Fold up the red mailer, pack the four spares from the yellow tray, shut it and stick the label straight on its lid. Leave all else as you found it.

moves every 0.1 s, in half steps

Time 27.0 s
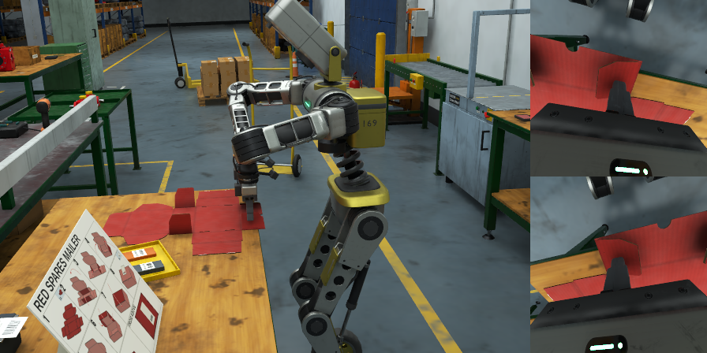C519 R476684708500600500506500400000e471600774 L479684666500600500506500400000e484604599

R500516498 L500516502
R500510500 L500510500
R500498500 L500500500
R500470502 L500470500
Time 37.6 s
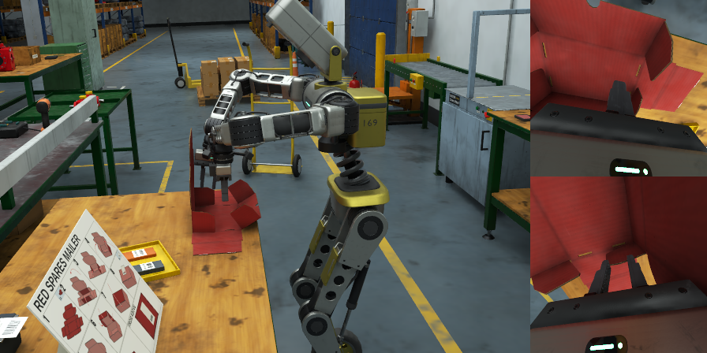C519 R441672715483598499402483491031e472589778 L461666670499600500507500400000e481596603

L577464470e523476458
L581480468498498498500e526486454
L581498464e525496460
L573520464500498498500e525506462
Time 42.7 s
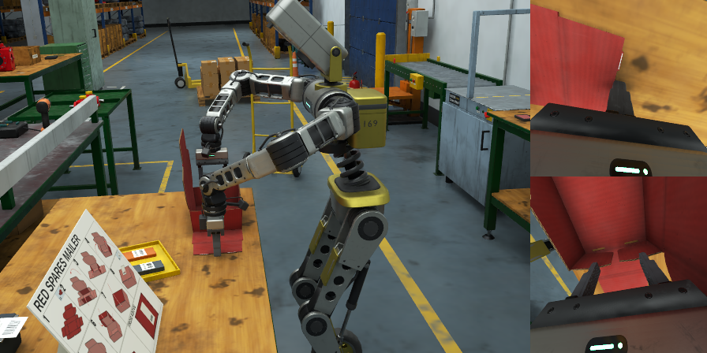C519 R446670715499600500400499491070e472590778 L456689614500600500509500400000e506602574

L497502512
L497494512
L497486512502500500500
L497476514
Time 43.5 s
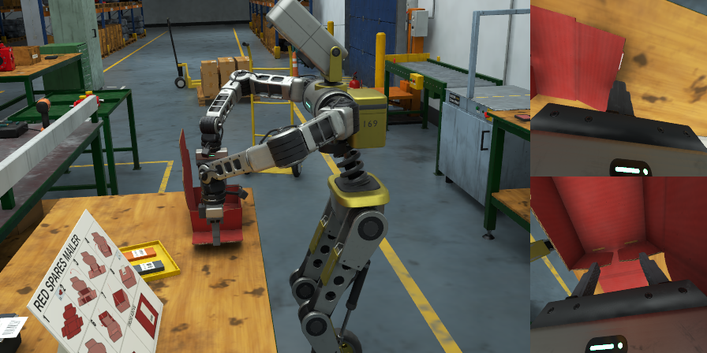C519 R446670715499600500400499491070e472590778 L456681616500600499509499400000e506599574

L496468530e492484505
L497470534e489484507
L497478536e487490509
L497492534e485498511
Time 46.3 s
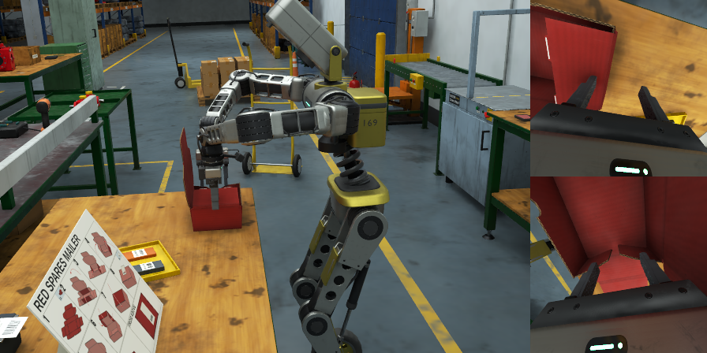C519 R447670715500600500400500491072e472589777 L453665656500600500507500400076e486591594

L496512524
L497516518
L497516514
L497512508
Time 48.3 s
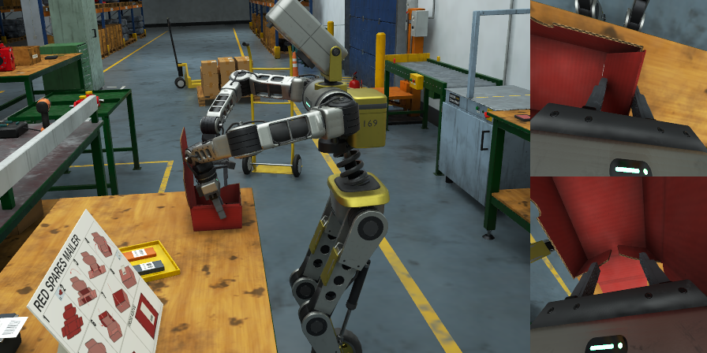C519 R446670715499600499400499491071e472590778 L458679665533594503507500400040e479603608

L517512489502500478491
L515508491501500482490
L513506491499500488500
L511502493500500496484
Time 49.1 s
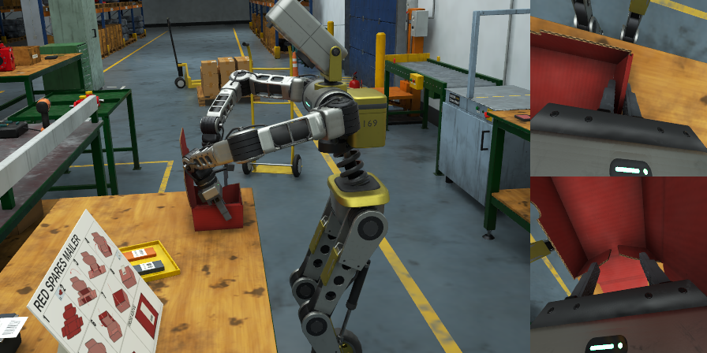C519 R447670715499600499400499490071e472590778 L462680663543590504507501400013e480606607

L502508498
L504520498
L504530498
L506540500
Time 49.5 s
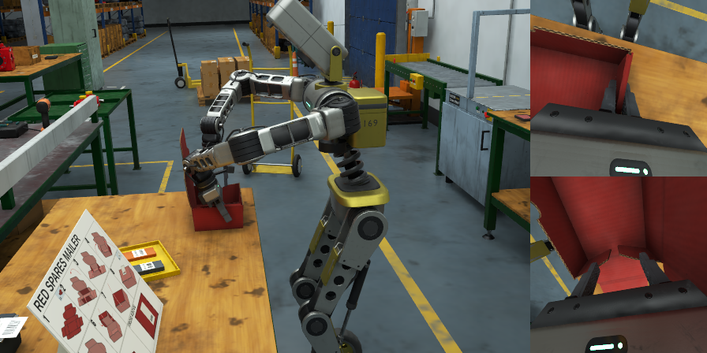C519 R447670715499600499400499490071e472590778 L462682662544590504508500400010e480607607

L506540500
L504536498e500510506
L504536498500502500497
L506538498
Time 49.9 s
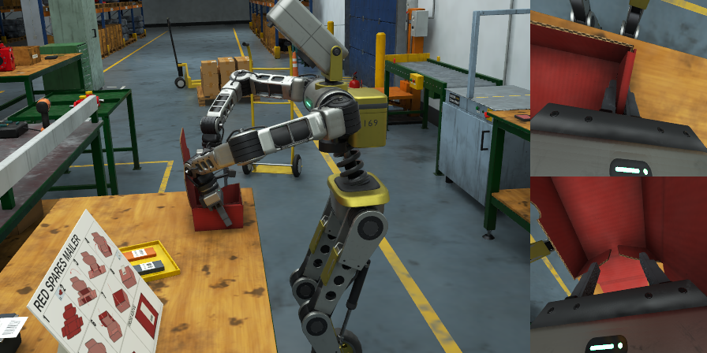C519 R447670715499600499400499491071e472590778 L462685662541591503507500400010e480608608

L508538497
L510538497
L512538497
L512538497
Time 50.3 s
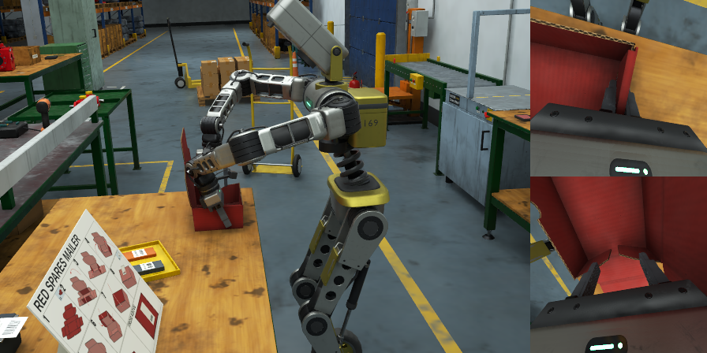C519 R447670715499600499400499491070e472590778 L462686662538592503507500400010e480608607

L514538497
L514538497499500486510
hold
hold
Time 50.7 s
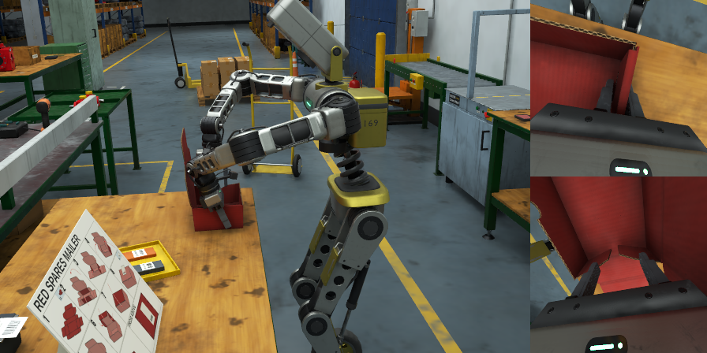C519 R447670715499600499400499491070e472590778 L461686662536593503507501400020e480608607

hold
hold
L516534495500500480491
hold
hold
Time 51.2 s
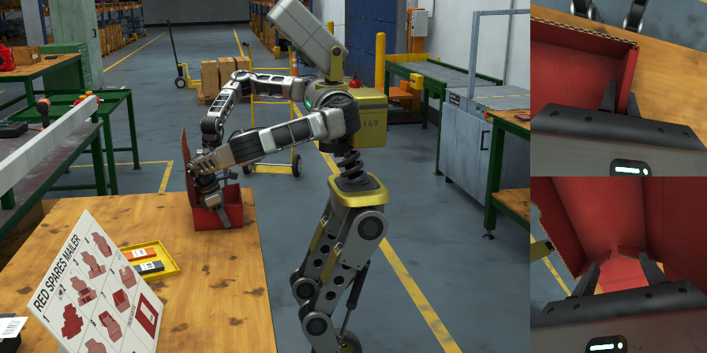C519 R447670715499600499400499491070e472590778 L461687662536593504507501400012e480608607

hold
hold
hold
R500514506 L508516499501500490500
R500502506 L500500500500500498488
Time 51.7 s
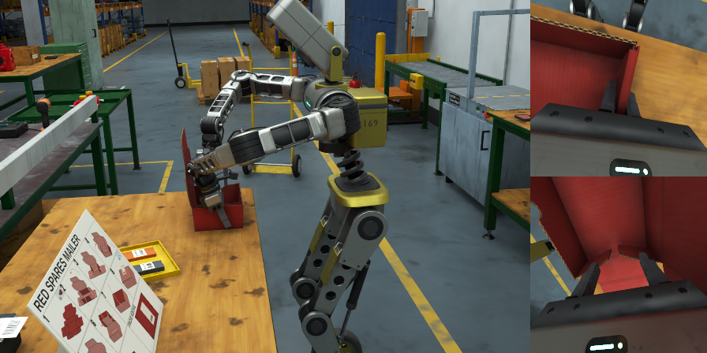C519 R447670715499600499400499491070e472590778 L461687662535594503507501400011e480608606

R499488508 L500496502500500496500
R499474510500496500460 L500498502
R504472528500474500460e516480527 L501498490502500496500
R506484555500448500460e527484544 L502500478
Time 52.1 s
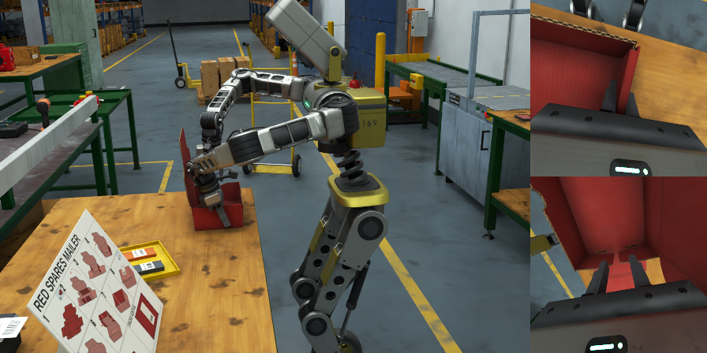C519 R447666718500600500401500483032e474587781 L461686662535593503507501400009e481607606

R504496571500434500468 L503502468
R502506576500430500500 L503502466
R498514578500428500500 L503502466
R496522576500428500500 L502502472500500500510
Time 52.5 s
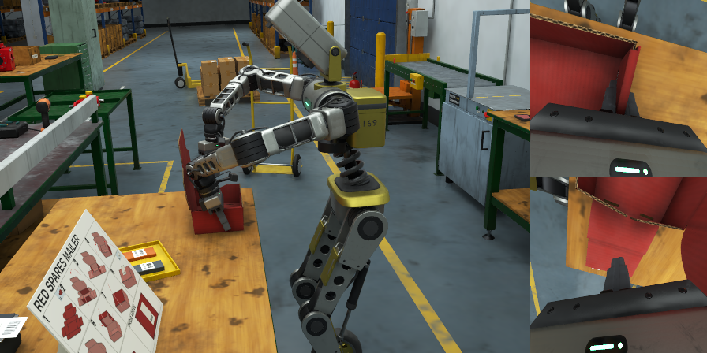C519 R447666734500600499423500437000e482588793 L461686655536593504507501400009e483607600

R494530572502428500500 L503502484
R493536568502428500500e528514530 L502504494500500498500
R493544560500432500500e520510522 L504512496500500494500
R492548550500438500500e515514515 L508520497499500490500
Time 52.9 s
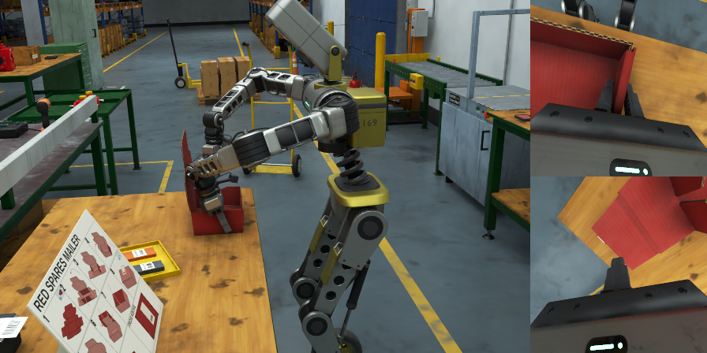C519 R446674749500600500465500406000e489591800 L462686653536593504507502400019e484606599

R493548536500444500500 L512528495499500486492
R494548524500450500500 L517536493499500484500
R495542514502460500500 L517536491
R496536506502470500500
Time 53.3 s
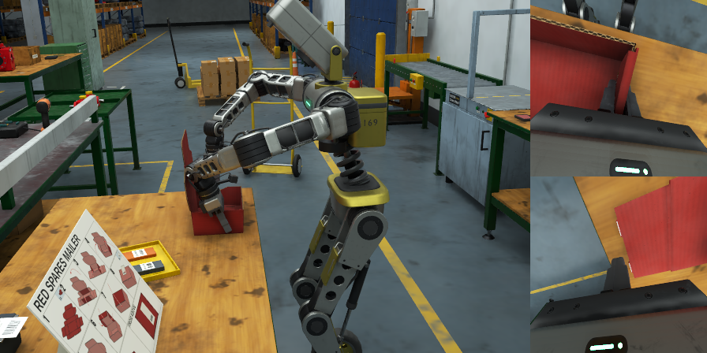C519 R446683755500600500501500400000e489595801 L462686653537593504507502400013e484607599

R496520502500482500500
L519534491
hold
hold
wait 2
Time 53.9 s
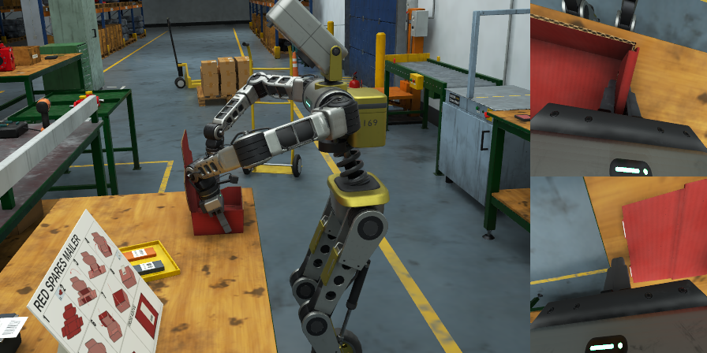C519 R445686755500600500509500400000e489596801 L462687653536593504507502400013e484607599

hold
R498500498
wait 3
R506514495 L519528493
R515524491 L519524493
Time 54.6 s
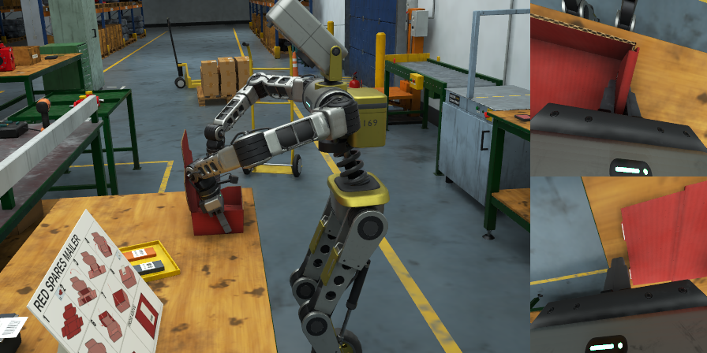C519 R447687755500600500509500400000e489596801 L462687653536593504507502400013e484607599

R511522491
R503512492 L517524493497502482500
R499506492
R499504490
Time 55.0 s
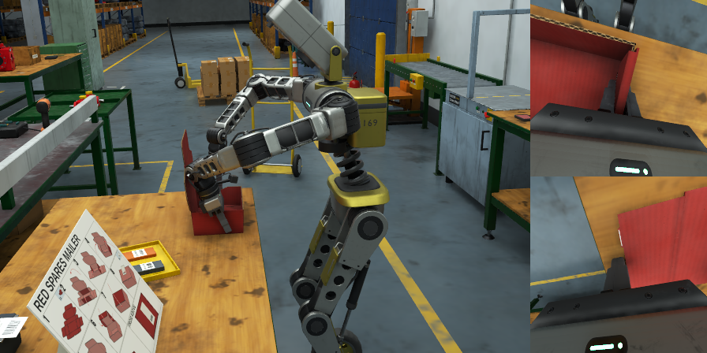C519 R448689753499600500509500400000e488597800 L462686652537593503507501400013e484607599

R499504488 L516526495
R499502490
R499494490
R499486490
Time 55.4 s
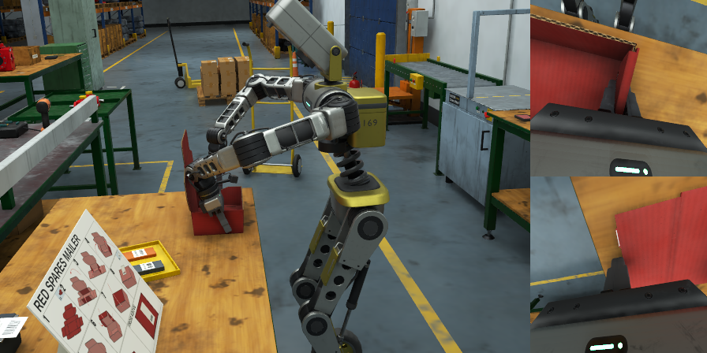C519 R448688753500600501509501400000e488597800 L462686653537593503507501400013e484607599

R497476490
R497472488
R497470484
R497470482
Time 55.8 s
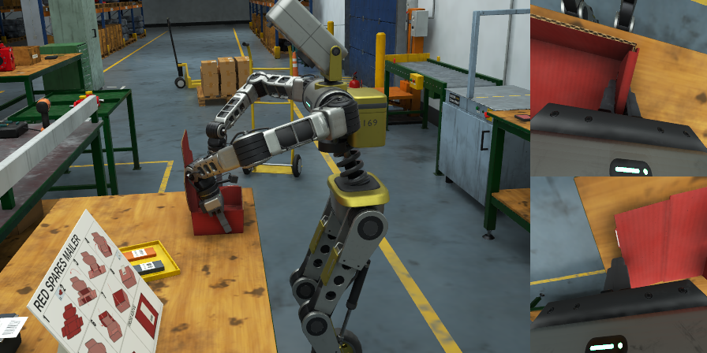C519 R448682751500600501509501400000e488595800 L462686653537593503507501400013e484607599

R498468476
R498466472e494480494
R499468468
R499476466498500500500
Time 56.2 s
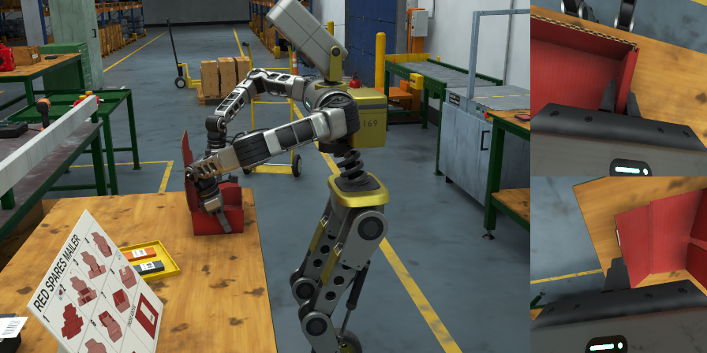C519 R448675747500600501509501400000e488591799 L462686653537593503507501400012e484607599

R499488466498502500500
R499504468496504500500
R498522472482502499500
R500540480466500495500
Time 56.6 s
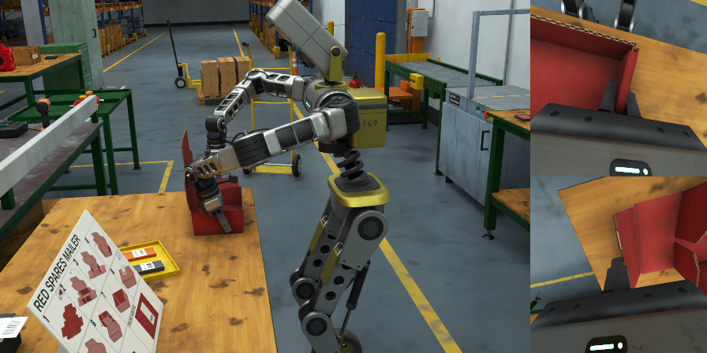C519 R449677742500600493507493400000e486592798 L462686653537593504507501400013e484607599

R499542488454500496500
R499538486446500496500
R500536480444500496500
R500538476446500496500
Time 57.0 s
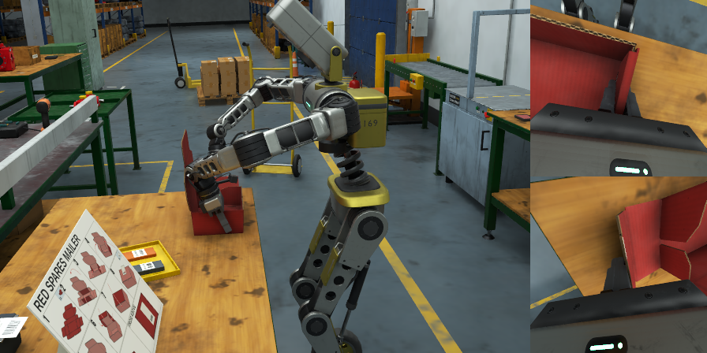C519 R449684739503589455506455411000e495600805 L462686653537593503507501400012e484607599

R496524474456500496500
R498504474470502500500
R500486476496500500500
R500470478518500501500e481466490
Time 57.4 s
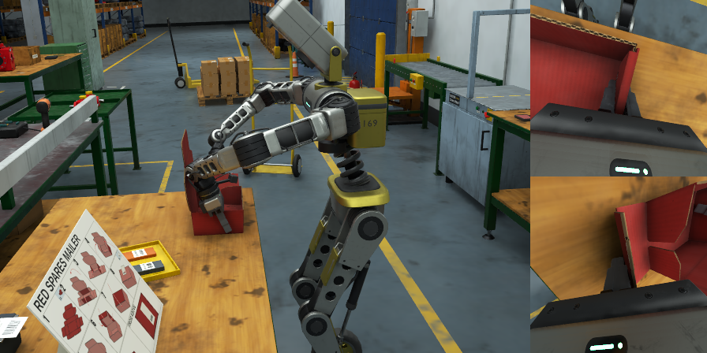C519 R449683734504582443505443418000e496606806 L462686653537593503507501400012e484607599

R500462476530500502500
R500460474536500501500
R499462468538500501500
R499464464538500503500
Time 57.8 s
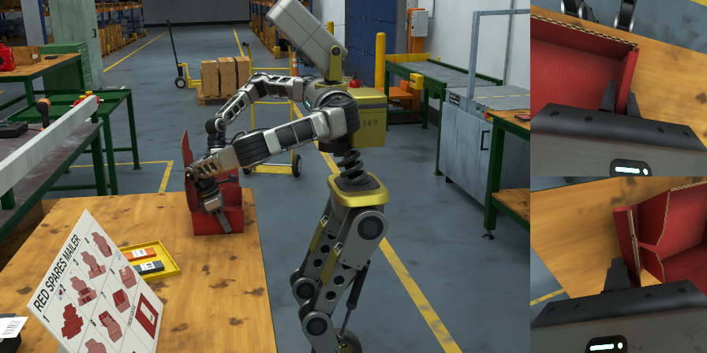C519 R450674729502594467506466406000e490596801 L462686653537593503507501400012e484607599

R499468458538500503500
R500472456538500501500
R500478454536500501500
R500482454534500503520
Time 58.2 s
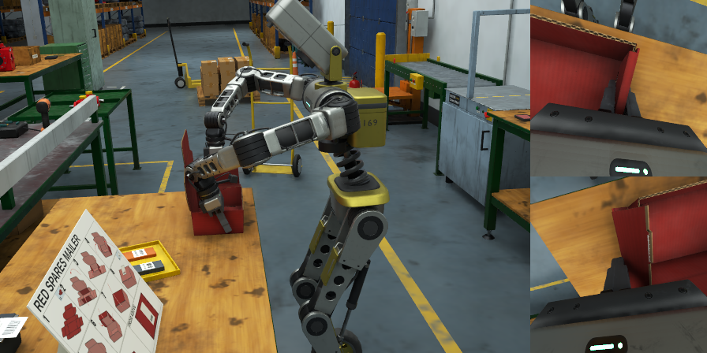C519 R450668720501600493506493400000e478588787 L462686653537593503507501400012e484607599

R499484458522500502500 L514520495
R501486462510500501540 L514512497
R500492470502500500530 L512506499
R499496468498500502534e490492475 L512502503
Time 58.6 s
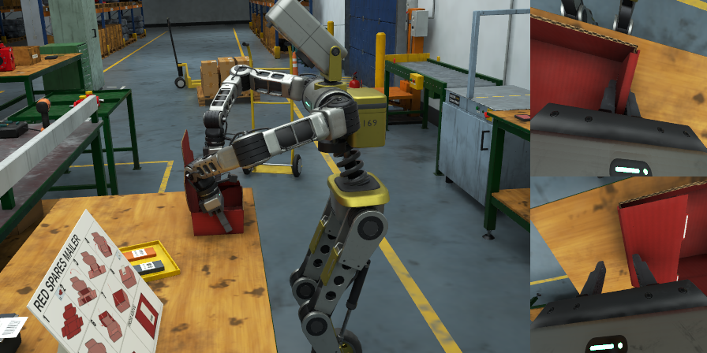C519 R450665713500600500506500400063e473585777 L463686652540592503507500400012e484607599

R498506474 L508502503
R500510478
R499514484 L506506502
R499516488 L506508502500500494497
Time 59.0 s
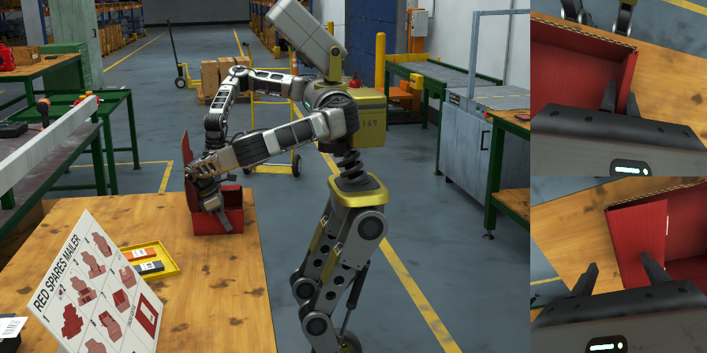C519 R451667709500600500506500400076e471585773 L463685652541591503507500400012e483607600

R498512494
L506508502500500494503
Le498500506
hold
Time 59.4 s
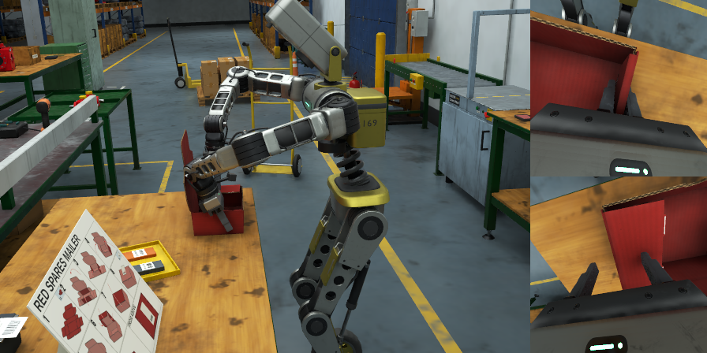C519 R451668708500600500506500400076e470586772 L463685652542591503507500400014e483607600

L504508500500502496497
hold
hold
hold
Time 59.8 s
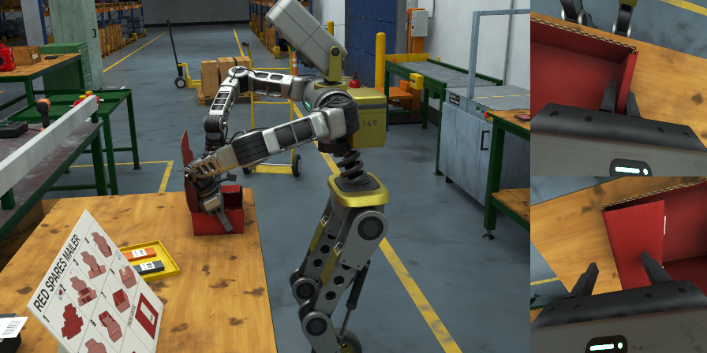C519 R451668708500600500506500400076e470586772 L463685652542591503507500400011e483607600

R503510488500502500500
R508516479500504498497
R510520479503502492500
R509522487503500484491
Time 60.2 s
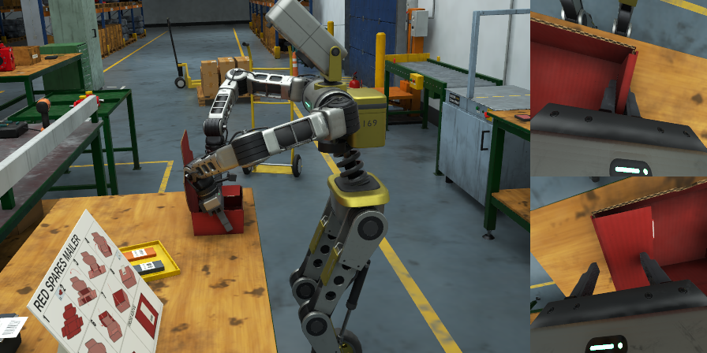C519 R452671705503600500505500400064e469587769 L463685652542591503507500400011e483607600

R511524493501500482500
R510526499500500480490
R512524503500500480500
R512524505502500480493
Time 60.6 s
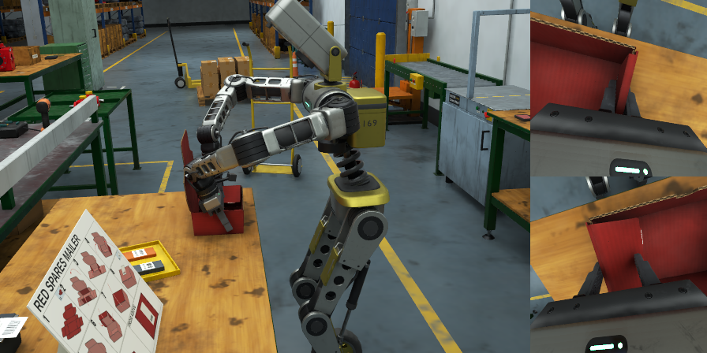C519 R454675705518598500504499400048e468592767 L463685652542591503507500400011e483607600

R513522509502498480500
R515522509502498478490
R517518511502500476490
R517514511502500476490
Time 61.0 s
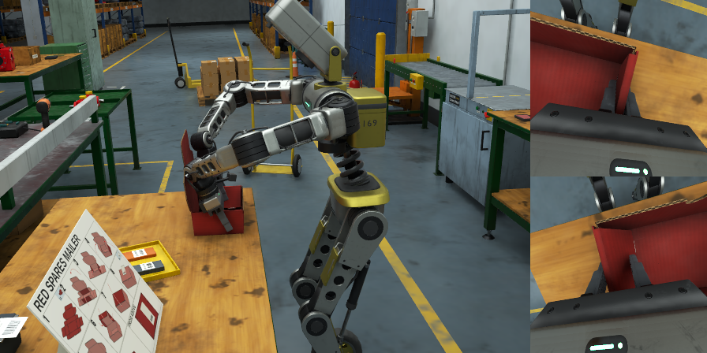C519 R457679707534594501505500400030e467598765 L463685652542591503507500400012e483607600

R515510513502500478494
R515508509501500482490
R513506511501500490490
R509502511500500496480
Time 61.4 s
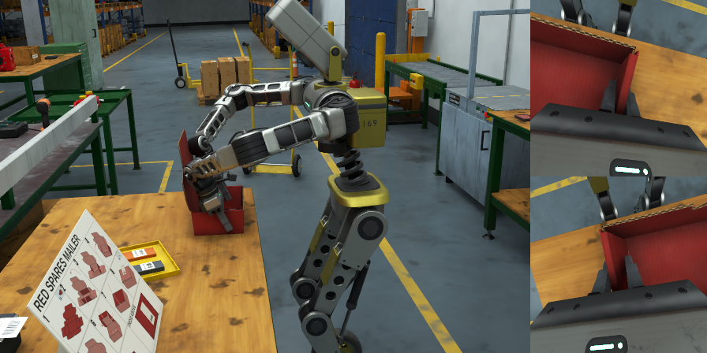C519 R460680708543590501504499400023e468601765 L463685652541591503506500400011e483607600

R507500509
R504500506
R504500506
hold
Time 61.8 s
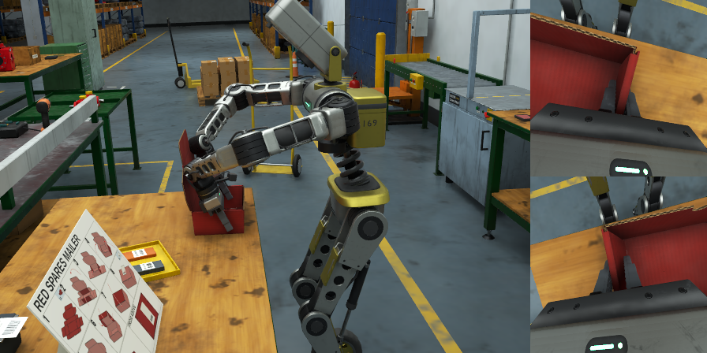C519 R461679709544590499504497400019e468601767 L463685652542591503506500400011e483607600

R504512504 L504508500498498494497
R504524504 L504508500500498494503
R506534504e497508486 L502508500500498494495
R507544507 L502508498500498494497
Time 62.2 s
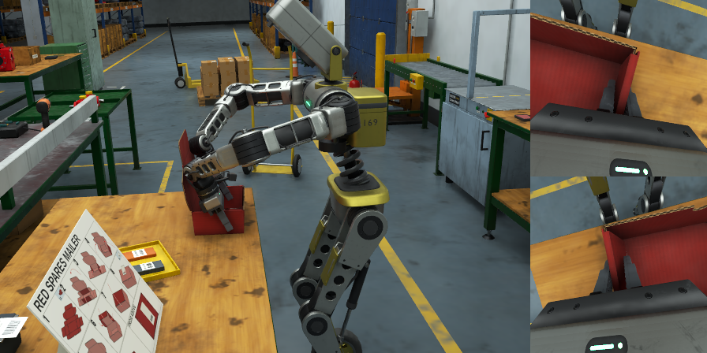C519 R461680709544590500504498400020e468601766 L463685652542591502506500400011e483607601

R507554509
R509554509 L502510498500498496497
R507548509
R507542509 L504510500
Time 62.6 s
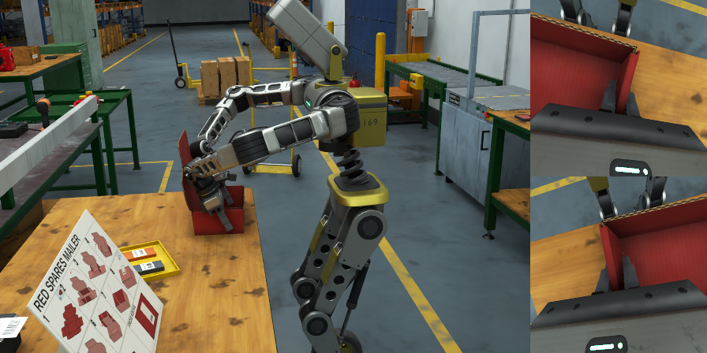C519 R461684709543590500504498400016e468603766 L463685652542591502507500400011e483606601

R507544509
R509546509 L504510500500500494503
R511546509
R511546511
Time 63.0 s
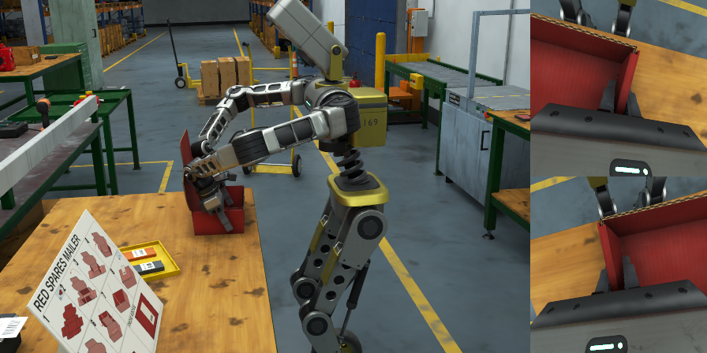C519 R461685709541591500504498400016e468603766 L463685652542591502506500400014e483606601

L504508500502498496497
hold
hold
hold
R513544511505498492504
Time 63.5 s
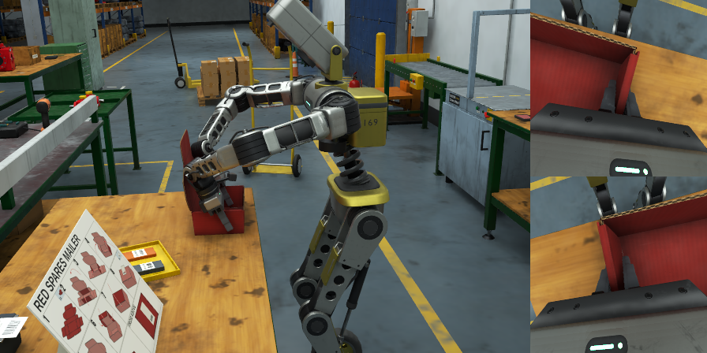C519 R461685709540591500504498400015e468603766 L463685652542591503507500400012e483607601

hold
hold
hold
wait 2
R513530509
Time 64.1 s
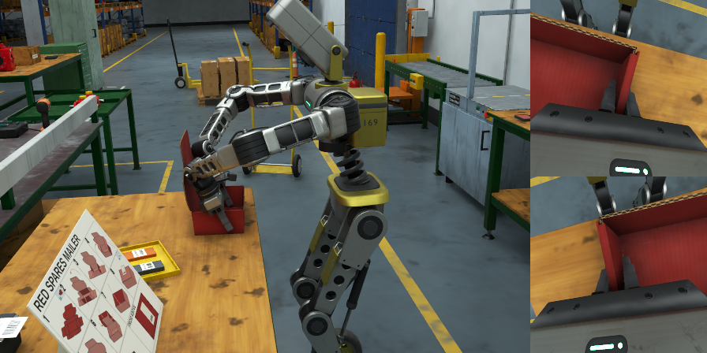C519 R461686709539592500504498400015e468603767 L463685652542591503507500400012e483607601

R513520507
R512510505
R512502505
R512500503
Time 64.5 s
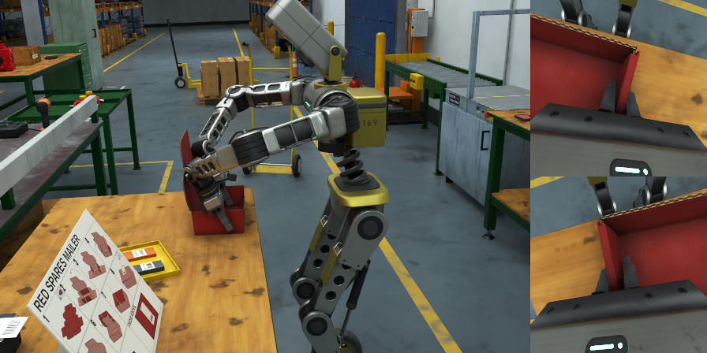C519 R461685709540592500504498400015e468602767 L463685652542591503506500400012e483606600

R510502503505498488490
hold
R508506503503500490493
hold
hold
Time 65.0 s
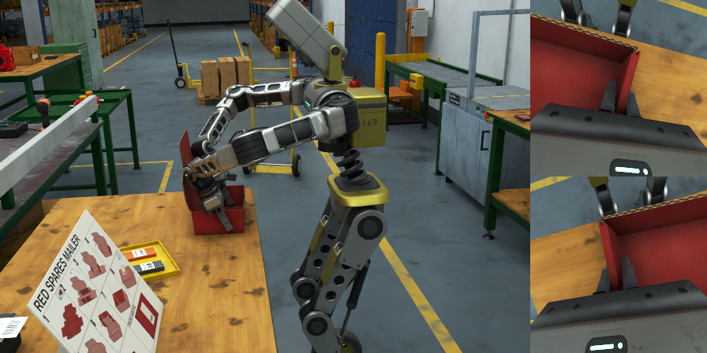C519 R461685709540592501504499400013e468602766 L463685652542591503506500400012e483606600

R508514505
R508522505
R509530507
R509534507
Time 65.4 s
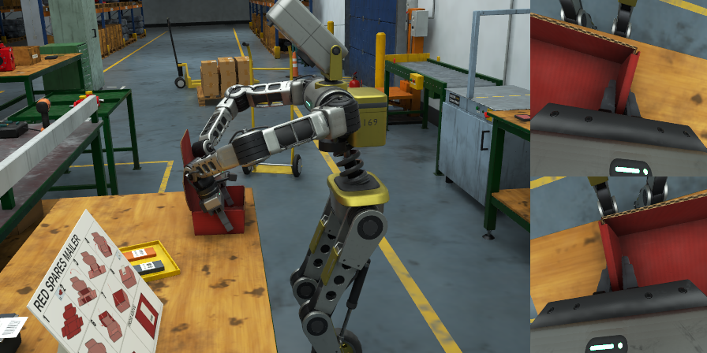C519 R461685709539592501504499400013e468602766 L463685652542591503506500400012e483606601

R509538509
R511542509
hold
R511542509
hold
R511542509503500488507
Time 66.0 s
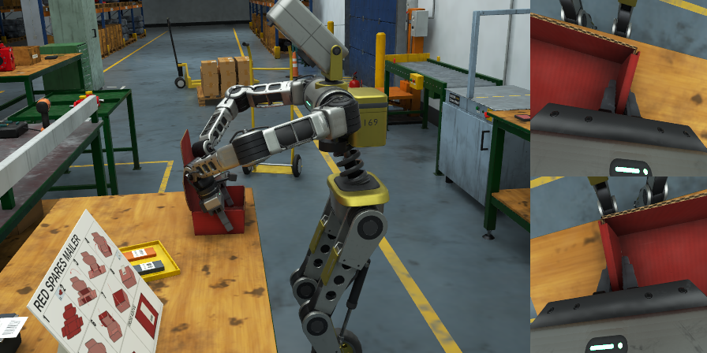C519 R461686709539592501504499400013e468603766 L463685652542591503506500400012e483606601

hold
hold
R513538509503498484505
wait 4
R511526507
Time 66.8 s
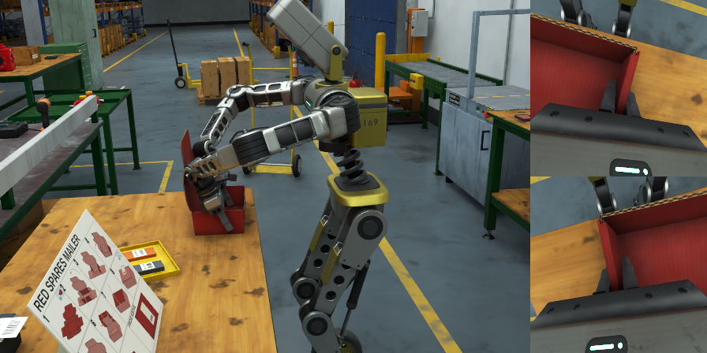C519 R461686709537593500504499400013e468603767 L463685652542591503506500400012e483607601

R512514505
R510502505503504482500
R508492503503506484500
R506490502
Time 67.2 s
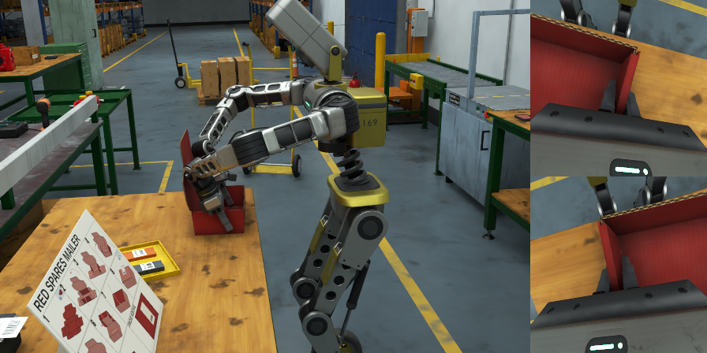C519 R461685709540592500503499400013e468603767 L463685652542591503506500400012e483606600

R504490500503504490490
R502492502
R500494500500502496495
hold
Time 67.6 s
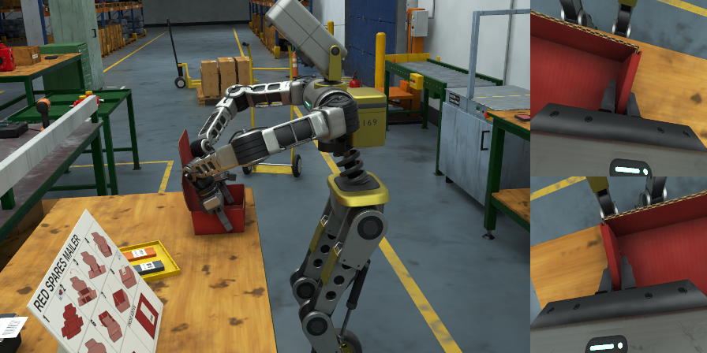C519 R462683710542591501501501400009e468602767 L463685652542591503507500400012e483606600

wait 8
R502500498
hold
R502500500
L504510502
hold
hold
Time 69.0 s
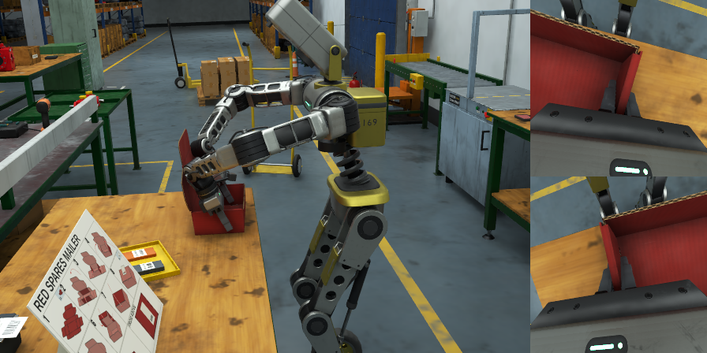C519 R462683710542591502501501400009e468602767 L463685652542591503507500400012e483606600

R502508500
R504516502
R504522504
R506526504
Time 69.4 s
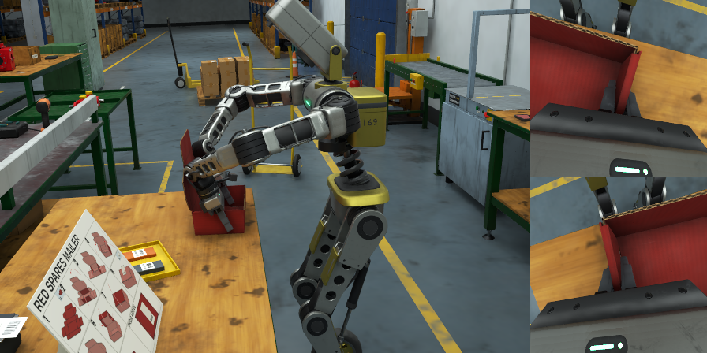C519 R462685710541591500501500400009e468603767 L464685652541591502506500400012e483606600

R506530506 L502508500500498494500
R506532506
R505534506
R507538509
